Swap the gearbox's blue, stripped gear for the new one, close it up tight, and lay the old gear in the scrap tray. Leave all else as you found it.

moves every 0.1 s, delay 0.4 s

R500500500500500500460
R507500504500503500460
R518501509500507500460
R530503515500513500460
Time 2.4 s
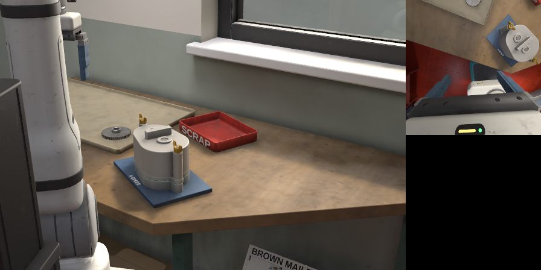C523 R425582511500600500599500483110e446510421

R540505520500520500460
R545508523501526499460
R546511523501529499464
R542514521500529500500
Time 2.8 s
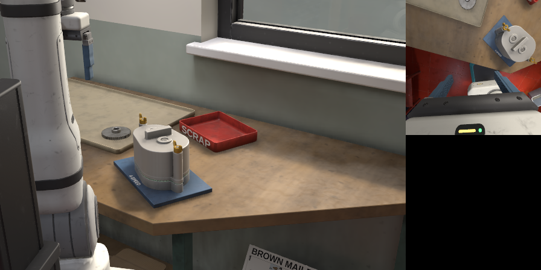C523 R430583514500600500597500476093e446510422

R538517519500527500500
R533518517500522499500
R528517514500518499500
R523515512501514499500
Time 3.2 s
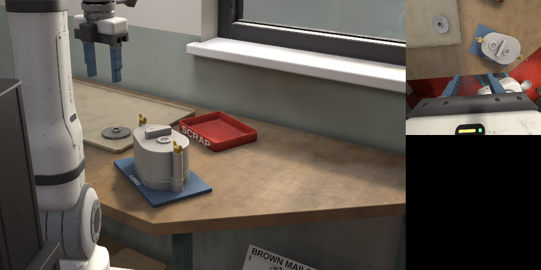C523 R449587522500600500580500441057e446510429

R518514509501510499500
R513511506500506500500
R509508505500504500500
R506504503
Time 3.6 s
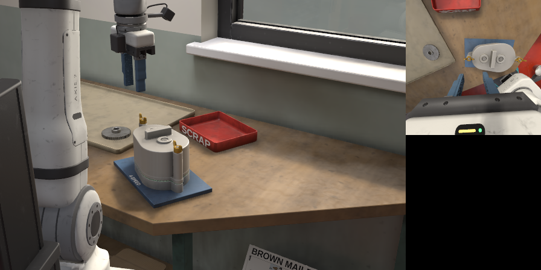C523 R463595529500600499558500418044e449511439

hold
R500500500
hold
hold
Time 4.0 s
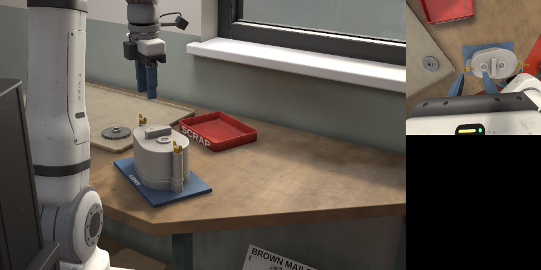C523 R469599531500600500550500413044e451512444

R498501500
R490507504
R482513508
R476518510
R475520510
R480521508
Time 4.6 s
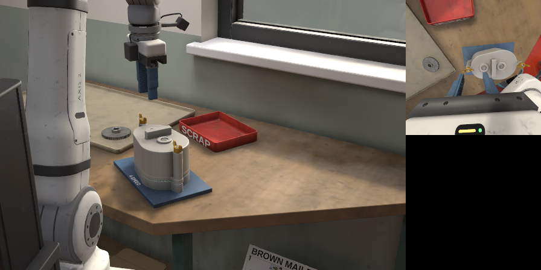C523 R469599531500600500550500414044e451512444

R488522505
R495520502
R498517501
R500510500
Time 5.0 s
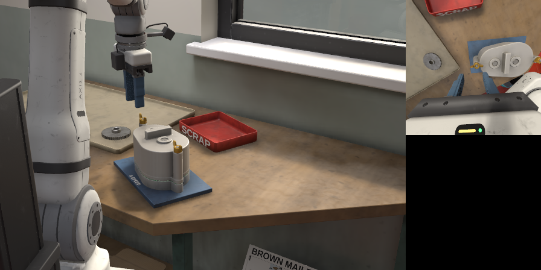C523 R460607535500600500550499414044e449514449

R500503500
hold
hold
R508500495
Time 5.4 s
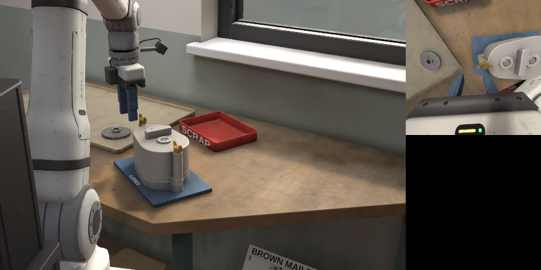C523 R456615537500600500550500414044e449515454

R516499491
R519499496
R517500505
R517501512
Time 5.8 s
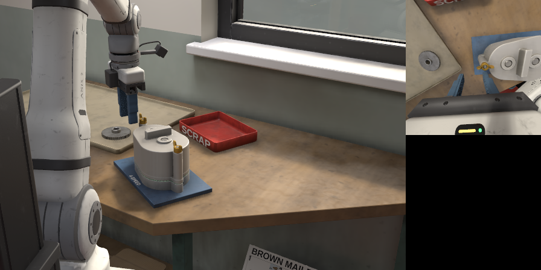C523 R457616537500600500550500414044e449515454

R516500515
R507500518
R495500519
R487500516
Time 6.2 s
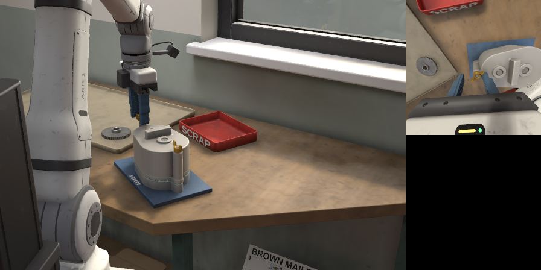C523 R464616536500600500550500413044e451515453

R482500511
R481499501
R482500492
R484500486
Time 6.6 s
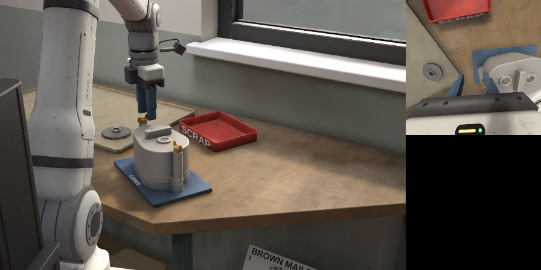C523 R466616543500600499550499414044e453518459

R486500484
R496499481
R507499481
R515499486
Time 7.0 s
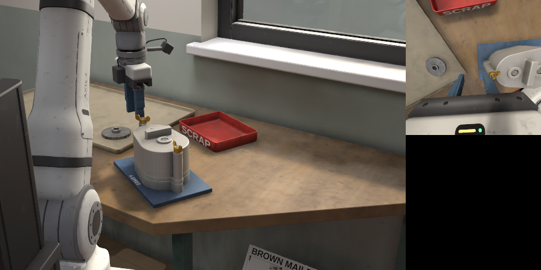C523 R458616543500600500550500414044e450518460

R519499493
R520500502
R518500508
R515500514
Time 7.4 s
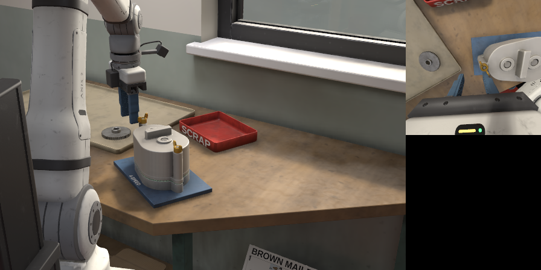C523 R458616536500600500550500414043e449515453

R510500518
R500500520
R491500518
R484500511
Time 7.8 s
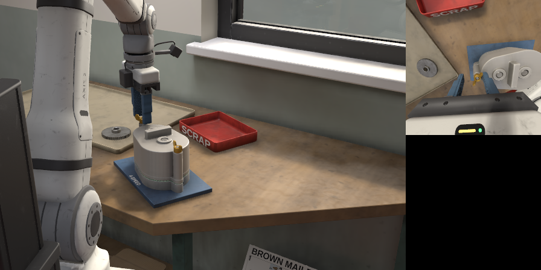C523 R465616537500600500550500414044e451516454

R480499502
R480499494
R482500490
R487500485
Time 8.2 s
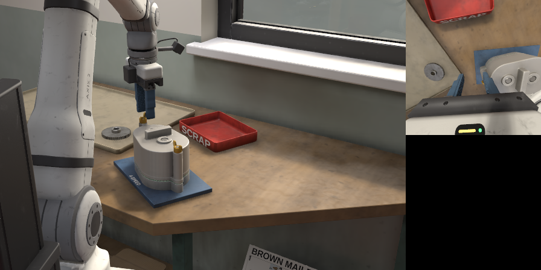C523 R465616545500600500550500414044e452518460

R495500480
R504499480
R512499483
R518500492
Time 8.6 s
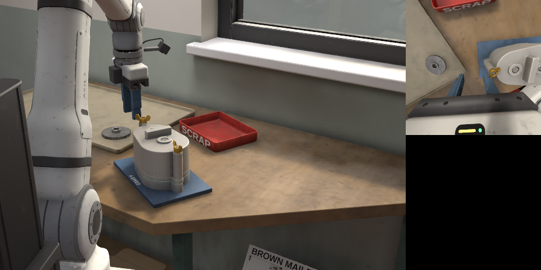C523 R457616542500600500550500414043e450517459

R520500501
R519500508
R517500511
R511499516
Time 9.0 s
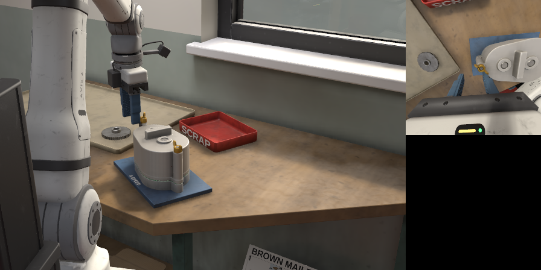C523 R459616535500600500550500414043e449515452

R501500520
R492500519
R485500515
R482499506
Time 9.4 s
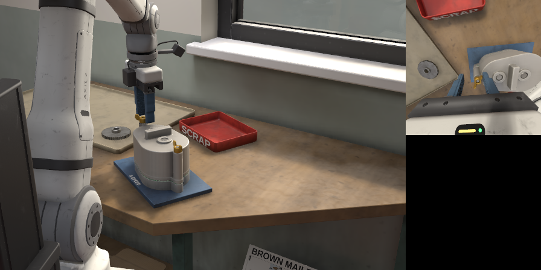C523 R467616538500600500550500413044e452516455

R481500496
R482500489
R484500486
R492499482
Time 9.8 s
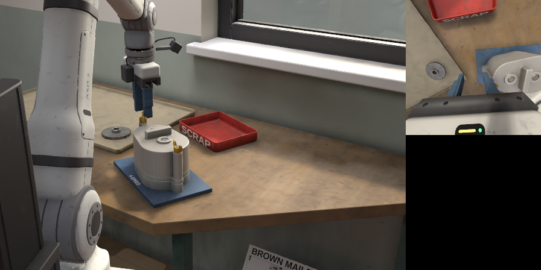C523 R463616545500600500550500414044e452518461

R502499480
R511500483
R517500488
R520500497
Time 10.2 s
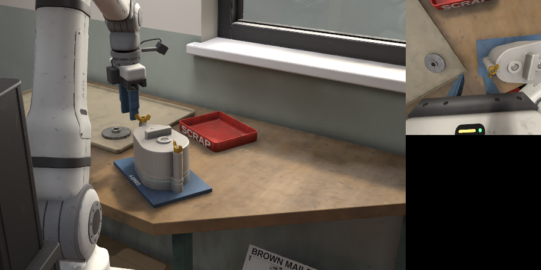C523 R456616541500600500550500414043e449517458

R519500505
R517500512
R514500516
R505499519
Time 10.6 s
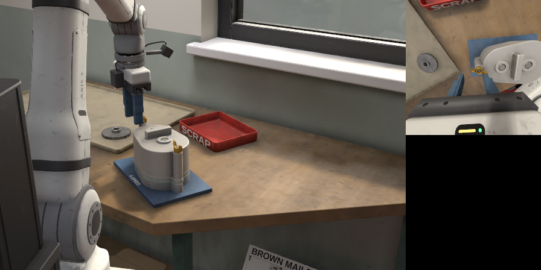C523 R461616535500600500550500414043e450515452

R495499519
R486500514
R481500508
R480500500
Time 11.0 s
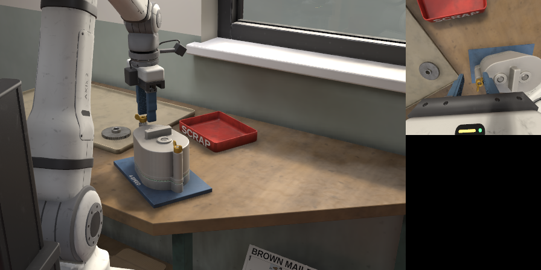C523 R467616540500600500550500413044e452516456

R482500492
R485500486
R489499482
R499499480
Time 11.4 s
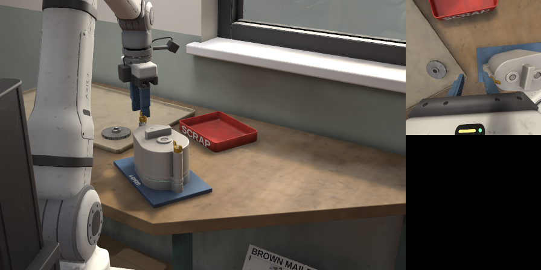C523 R461616545500600500550500414044e451518461

R508499481
R515500488
R520500496
R520500504
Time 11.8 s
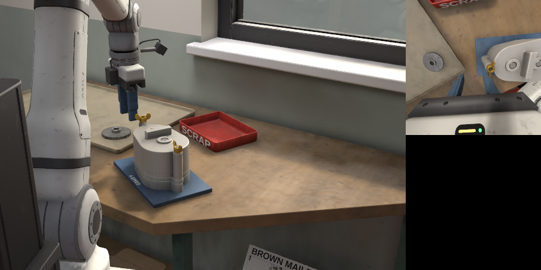C523 R456616539500600500550500414043e449516456

R518500509
R512500515
R507499517
R503500511
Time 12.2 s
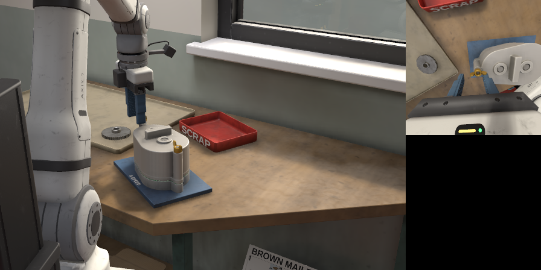C523 R462615535500600500550500414044e450515452

R501500503
R502500495
R502500489
R496499484
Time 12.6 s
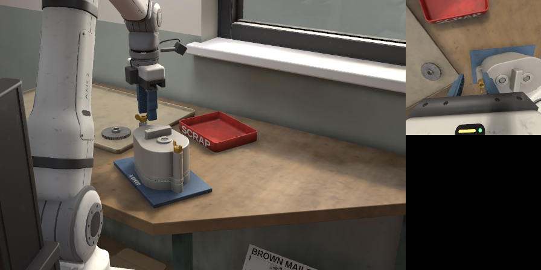C523 R467616541500600500550500414044e453517457

R490499482
R492500488
hold
hold
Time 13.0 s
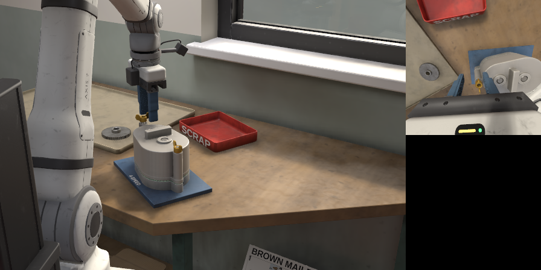C523 R468616538500600500550500414044e453516456

hold
R500499499500500500460
R500500499500500500460
R500500500500500500460
